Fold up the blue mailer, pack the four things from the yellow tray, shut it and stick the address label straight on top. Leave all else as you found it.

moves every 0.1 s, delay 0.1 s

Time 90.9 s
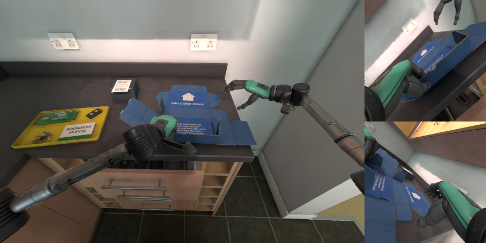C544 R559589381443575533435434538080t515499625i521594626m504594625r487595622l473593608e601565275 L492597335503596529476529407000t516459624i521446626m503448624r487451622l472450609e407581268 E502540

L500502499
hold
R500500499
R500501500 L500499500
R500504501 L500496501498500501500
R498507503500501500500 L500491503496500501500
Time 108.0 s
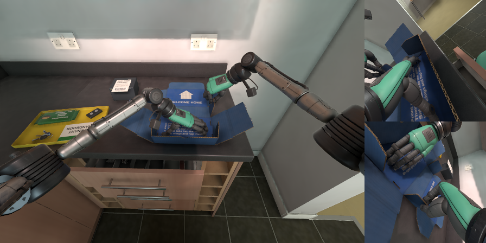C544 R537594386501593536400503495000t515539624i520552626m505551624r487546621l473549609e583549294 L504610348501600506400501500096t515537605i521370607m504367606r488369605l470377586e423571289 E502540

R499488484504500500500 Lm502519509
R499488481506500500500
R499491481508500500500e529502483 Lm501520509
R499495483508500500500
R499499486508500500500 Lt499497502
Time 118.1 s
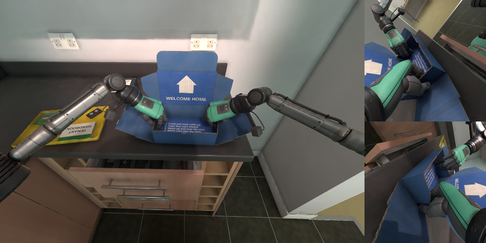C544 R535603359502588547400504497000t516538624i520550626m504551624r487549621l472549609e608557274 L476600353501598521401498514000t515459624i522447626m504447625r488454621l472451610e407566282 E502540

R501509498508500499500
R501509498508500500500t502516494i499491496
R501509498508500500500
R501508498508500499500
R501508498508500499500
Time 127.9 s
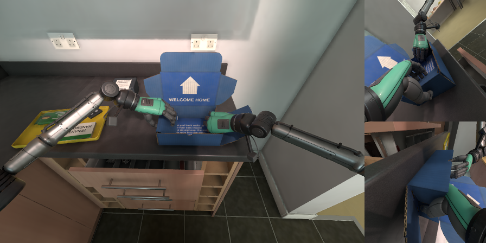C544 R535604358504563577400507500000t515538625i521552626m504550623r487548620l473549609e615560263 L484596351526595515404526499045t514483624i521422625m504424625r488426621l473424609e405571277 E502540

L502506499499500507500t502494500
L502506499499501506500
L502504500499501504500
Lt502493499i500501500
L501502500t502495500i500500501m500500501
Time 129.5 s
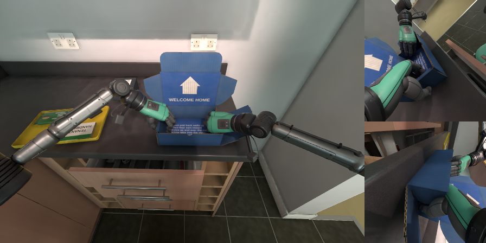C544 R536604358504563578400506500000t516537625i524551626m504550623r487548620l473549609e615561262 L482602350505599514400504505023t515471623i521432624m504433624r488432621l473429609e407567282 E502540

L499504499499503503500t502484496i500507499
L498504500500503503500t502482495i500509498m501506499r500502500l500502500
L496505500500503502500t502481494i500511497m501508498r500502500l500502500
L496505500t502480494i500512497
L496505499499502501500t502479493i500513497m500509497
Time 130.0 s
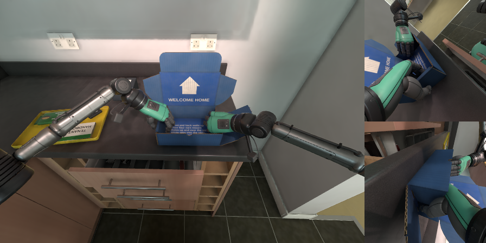C544 R535604358504563578400506500000t516537625i524551626m504550623r487548620l473549609e614561263 L481602350502599514400501510021t516469623i521432625m504433625r488435622l472433609e408567283 E502540

L496505499
Lt502478492i499515496m500510497r500504499
L496505500t502477491i499516495
Ri496486494
Rm500500501 Lt502475490i500517495m501511496r500504499
hold
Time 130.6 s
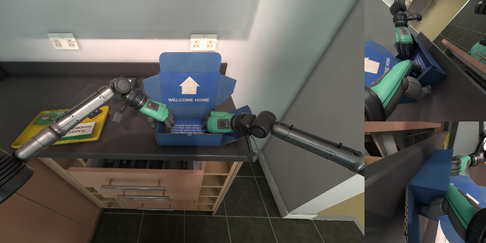C544 R535604358504563578400506500000t516537625i524551626m504550623r487548620l473549609e614561263 L480602350502599514401501511020t515468623i520432625m503433625r488436621l472433609e408567283 E502540

Lt502474489i500517495m501511496r500504499
Lt502473488i500518494
hold
Rt501518493m500500499
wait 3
L497508500
L497511500
L497513500
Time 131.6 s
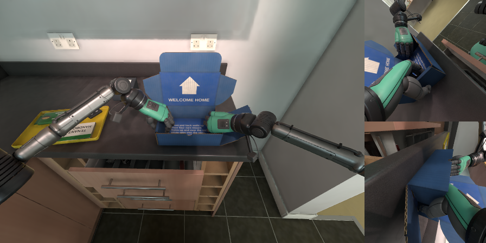C544 R535604358504563578400506500000t516537625i525550626m504550623r487548620l473549609e615561263 L480602350503599514401501511019t515468623i520432624m503434624r487437621l472433609e408567283 E502540

L496515500t501473489
L496515500t504470487i500515496m501509498r501502499
hold
L496512500
Rt502519493i495486494 L497509500
L497508500
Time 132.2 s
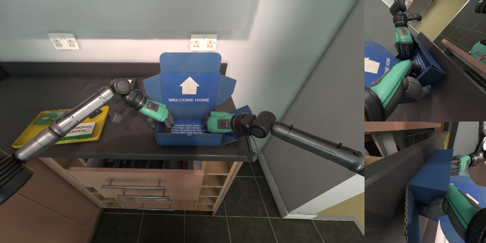C544 R535604359504563578400506500000t516536625i524550626m504550623r487548620l473549609e614561263 L480602350503599515401501511019t515467623i520432624m504434625r488436621l472433609e408567283 E502540

hold
hold
L500505500498497498500t504469486i500517495m501510497r500504499
L502501500498495494500t504467484i500519494m501511496
L501499501498496490500
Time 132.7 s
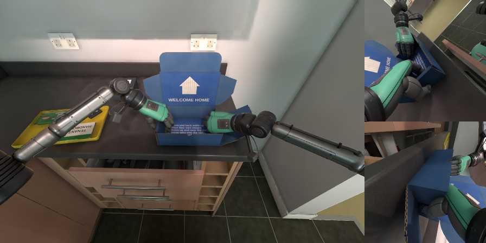C544 R535604358504563578400506500000t516537625i522551626m504550623r487548620l473549609e615561263 L480602350505599514400503509019t515467623i520433624m504434625r488436621l472433609e408567283 E502540

L499499500499499488500t505466483i500517494r500505499
L498498501499501487500
L497498501499501487500
L498498501499501490500t505470485
L498499501500501493500
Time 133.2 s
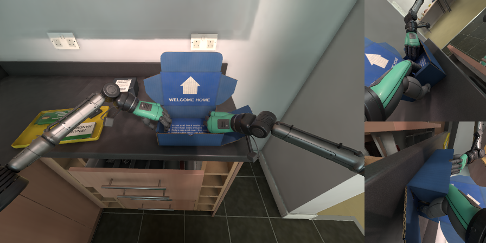C544 R535604358504563578400506500000t516537625i522551626m504550623r487548620l473549609e615560262 L480602350524597511403523508013t515463621i520435624m504435625r487436622l472433609e406570278 E502540

L499499502500501496500
Lt504474487i500516495m500510496r501505498
hold
hold
Lr500507498
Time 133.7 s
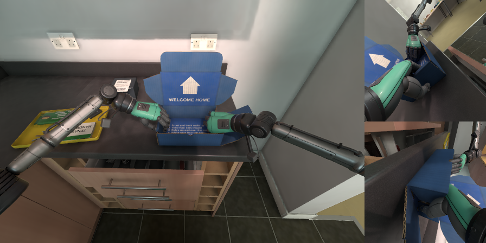C544 R535604358504563578400506500000t516537625i522551626m504550623r487548620l473549609e615560262 L479602350528596511404527510011t516462621i520435624m504436625r488437621l472433609e406571277 E502540

L501499501500500498500
L501499500500500496500e498499498
L500500500499500494500r501504498
L499500501499499493500
L499500501499499493500
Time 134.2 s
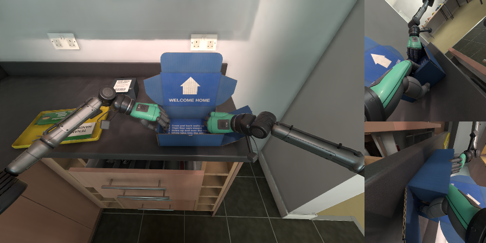C544 R536604358504563578400506500000t516537625i522551626m504550623r487548620l473549609e615561262 L479602349532594510406531510010t515461621i520436624m504437624r488437621l472433609e405571277 E502540

L500499501500499494500t504476488r500507498
L500498501500500496500
hold
Lt504476489r501504498
hold
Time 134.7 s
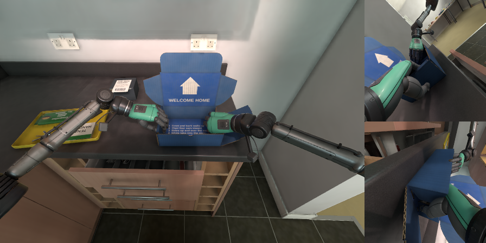C544 R535604358504563578400506500000t516537625i522551626m504550623r487548620l473549609e615561262 L479602349537592510407537510008t515461620i520437624m504438624r488438621l472433609e405573276 E502540

hold
L501499501t504477489r500507498
hold
L502499501500499502500t504478490m500506497r500505498
L504498501501500509500i500511496r500501499
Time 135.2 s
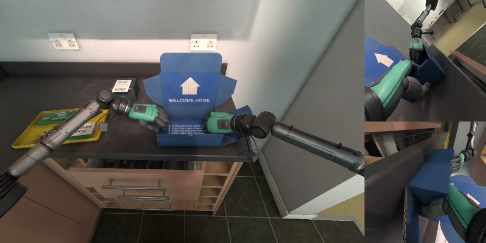C544 R535604358504563578400506500000t516537625i522551626m504550623r487548620l473549609e615561262 L479603349537592510407536510007t515460620i520438624m504439624r488439621l472433609e405573276 E502540

L506499500502500514500
L506500500502500516500t504475489i500515495m500510497r501506498l500505500
L506502500502500517500
L506504500502500519500t504474488l500504500
L505507501502500517500t504473487m501507498r500503499
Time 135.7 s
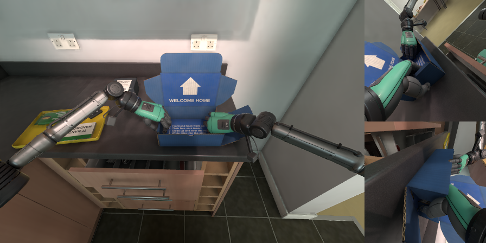C544 R536605358504563578400507500000t516537625i522551626m504550623r487548620l473549609e615561263 L480603350512598513401511510005t516461622i521440623m503442623r488442620l472438609e406569280 E502540

L504511501501500513500t504472486m501506498
L503512501500500508500
L502512500t503470484r500500501
L501511500499500500500
L500508500499500496500
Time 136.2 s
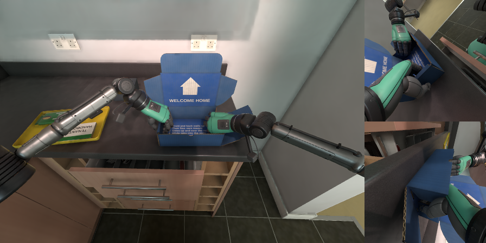C543 R536605359504563578400507500000t516537625i522551626m504550623r487548620l473549609e615561263 L480603350497599515401495510004t517461622i521441623m504442623r488443620l472439609e409566284 E502540

L501507500499500496500
L501507501t503471485r500502500
L502506501499500499500
hold
L502506501499500500500m500507497r500503499
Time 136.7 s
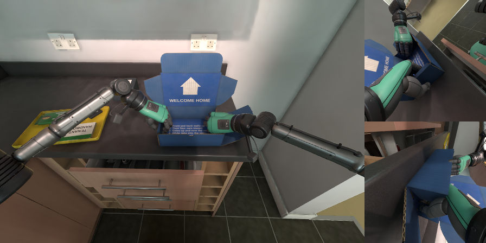C544 R536605359504563578400507500000t516537625i522551626m504550623r487548620l473549609e615561263 L480603350502599514401500510003t516460621i521441623m504442624r488443621l472439609e408567283 E502540

Rt502514496i498489496
R500504500t501505499i499496499
R500502500t500499500i500501500m500501500r500501500l500501500
Rm500502500r500502500l500502500
Rt500499499i500502500m500503500r500503500l500503500
Rt500499499i501506501m500503500r500503500l500503500
